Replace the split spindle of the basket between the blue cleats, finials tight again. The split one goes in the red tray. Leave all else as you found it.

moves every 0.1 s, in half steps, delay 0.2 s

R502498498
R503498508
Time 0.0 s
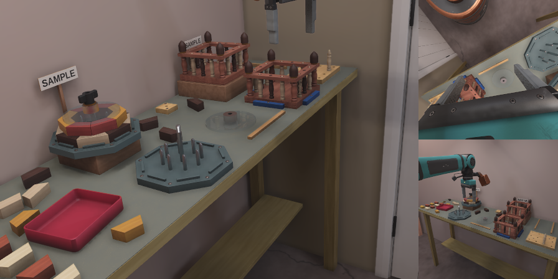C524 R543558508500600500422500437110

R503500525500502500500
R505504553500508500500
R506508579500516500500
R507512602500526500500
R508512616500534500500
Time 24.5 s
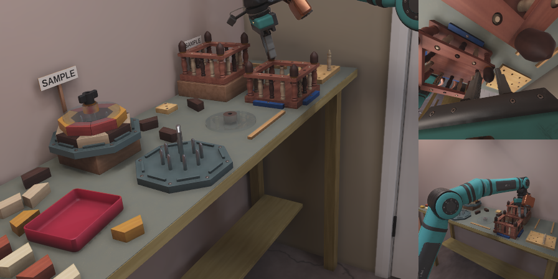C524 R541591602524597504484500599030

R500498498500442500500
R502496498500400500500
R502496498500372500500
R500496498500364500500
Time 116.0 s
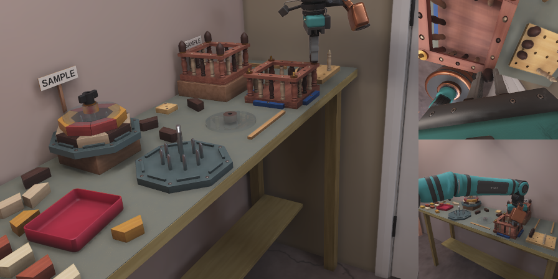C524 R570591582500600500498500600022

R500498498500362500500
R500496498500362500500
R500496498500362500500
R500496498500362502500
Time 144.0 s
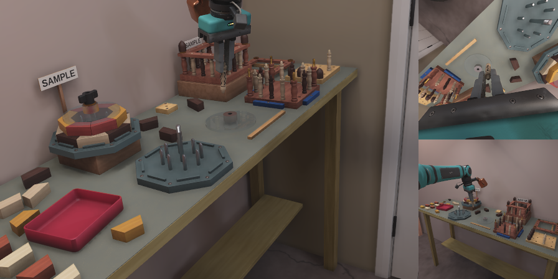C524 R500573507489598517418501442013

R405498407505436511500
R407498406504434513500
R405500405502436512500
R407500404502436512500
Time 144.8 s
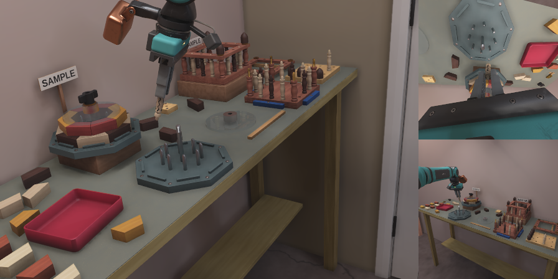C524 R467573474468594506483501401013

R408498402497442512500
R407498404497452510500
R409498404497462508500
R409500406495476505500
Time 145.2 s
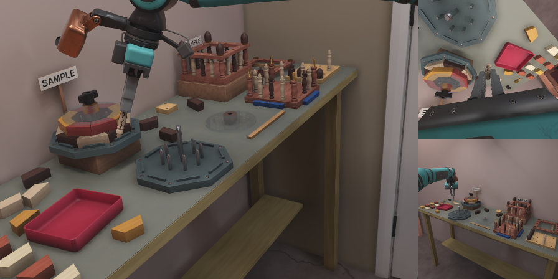C524 R451574457462592492521501402013

R411502408498486504500
R412514410
R418530415
R432556429
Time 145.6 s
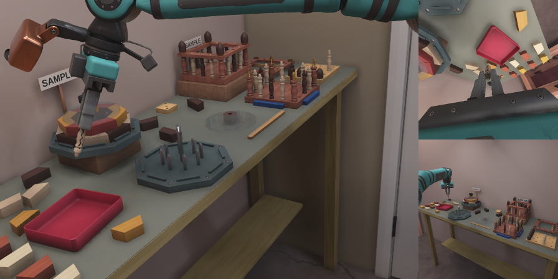C524 R435574440461591484538500408013

R450576447
R473576470
R490560487
R499532496
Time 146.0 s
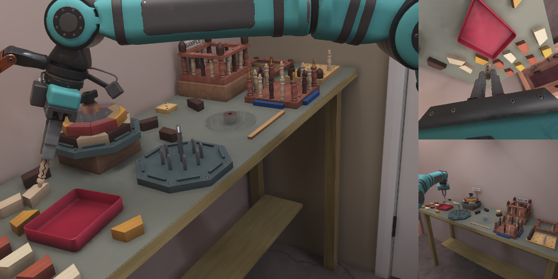C524 R422583427462591484539500408013

hold
hold
R504498500
hold
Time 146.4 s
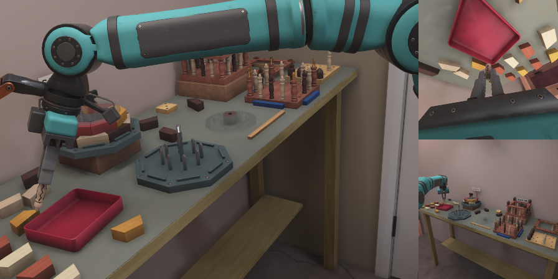C524 R420591425461591484539500408013

R504498500
R507508505
R513522508
R517536510
R513542508
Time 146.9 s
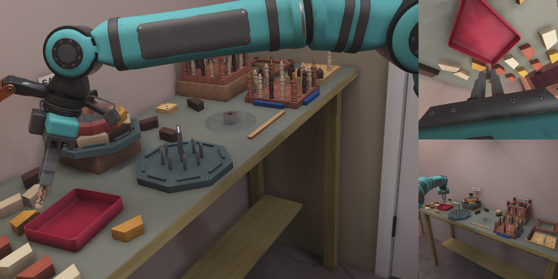C524 R420592425461591484539500408013

R509540505
R506534503
R512524503
R519516506
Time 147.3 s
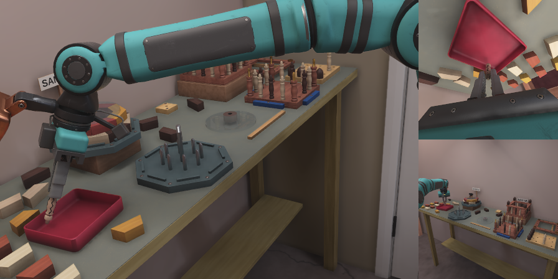C524 R422600427461591484539500408013

R529516510
R531520512
R533526512
R529530510
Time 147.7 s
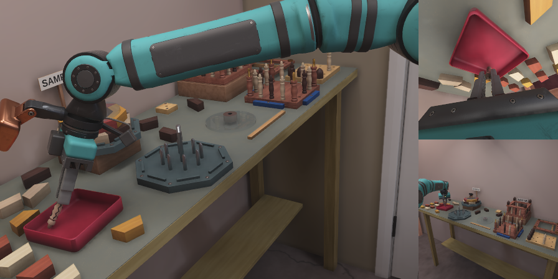C524 R425604428461591484539500408013

R527532509
R521532507
R517526506
R512518503
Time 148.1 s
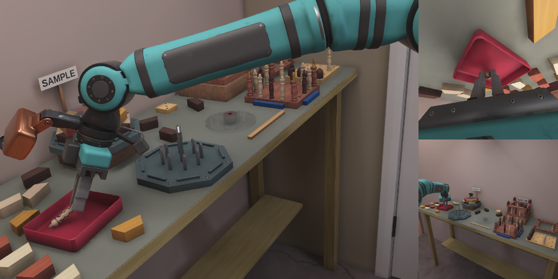C524 R430610430461591484539500408013

R508510501
hold
hold
hold
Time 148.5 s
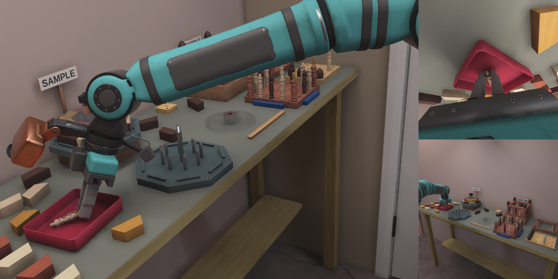C524 R431613431461591484539500408013

hold
hold
hold
R504496500
hold
hold
R502496500500500500515
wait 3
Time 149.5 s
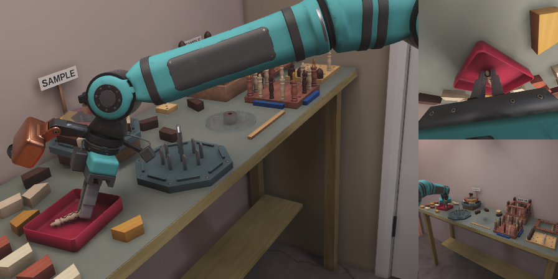C524 R431613431461591484539500408016

R502490500
R502478500
R502458500
R504438500
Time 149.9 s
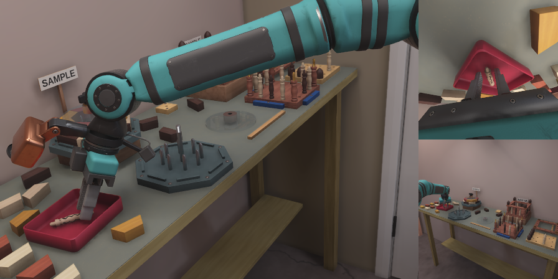C524 R431613431461591484539500408028

R504432500
R504438500
R502456498
hold
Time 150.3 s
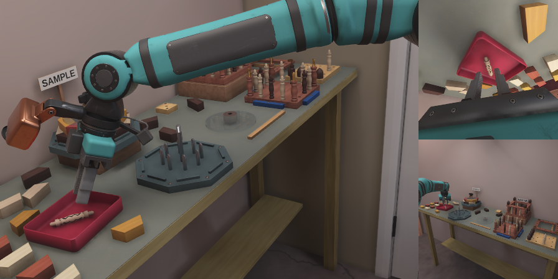C524 R431603431461591484539500408028

hold
R502496500
hold
hold
R504480500
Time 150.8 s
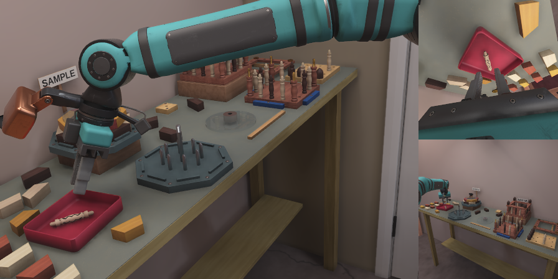C524 R431599431461591484539500408028

R508460503
R518430516
R532416534
R553426561500502500500
R570448581500504500500
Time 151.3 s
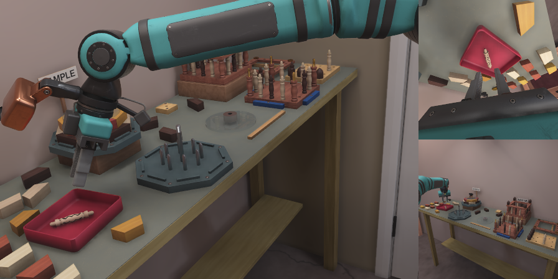C524 R432594431461591484539500408028

R581474595500508498500
R586490602500510496500
R588498604503512494500
R588498604503514492500
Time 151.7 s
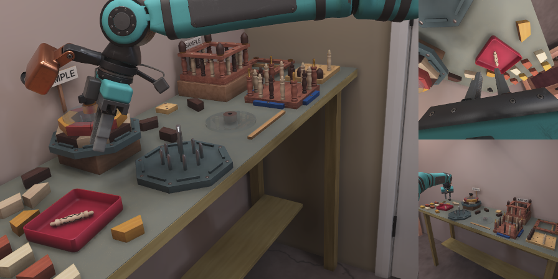C524 R442584444461591485537500407028

R590498604503516492500
R590500604503518492500
R590500604503518492500
R588498602503518492500
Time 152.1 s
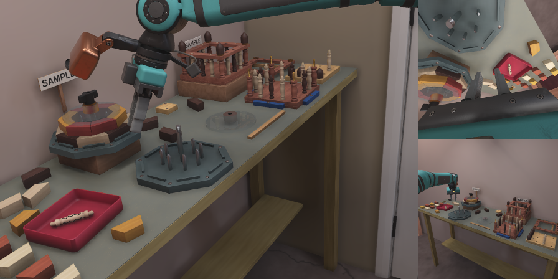C524 R457584462463592488529499404028

R588498602503518492500
R588498604503518492500
R590498604503518490500
R590500604501518490500
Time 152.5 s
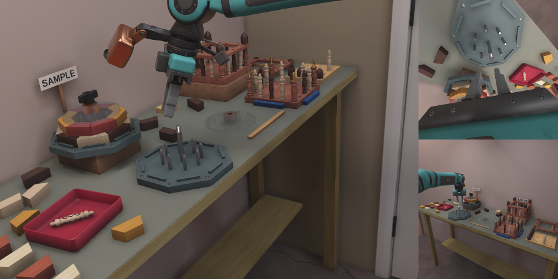C524 R472585480466594493519499402028

R590498602501518492500
R590500602501518492500
R588500602501518492500
R588498602501518492500
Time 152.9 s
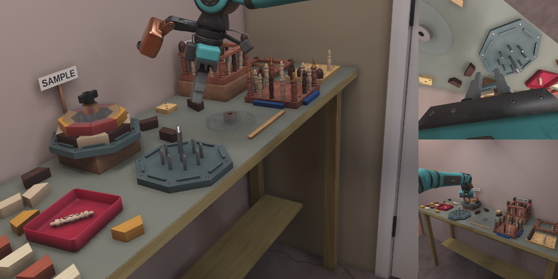C524 R487585499471596497508499400028

R588498604501518490500
R590500604501518490500
R590500604501518490500
R590500602501518492500
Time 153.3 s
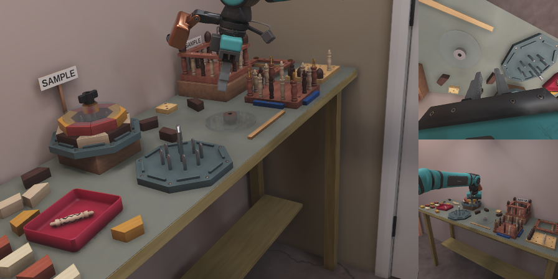C524 R500585514474597500498499400028

R588498602501518492500
R588498602499518492500
R588498602499518492500
R588498602499518492500
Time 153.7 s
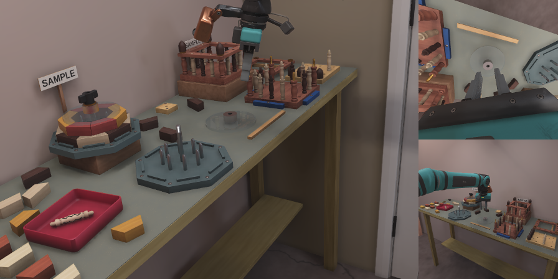C524 R517586535480598502486499401028

R590500602499518492500
R588500602499516492500
R588500604499516492500
R588498602499518492500
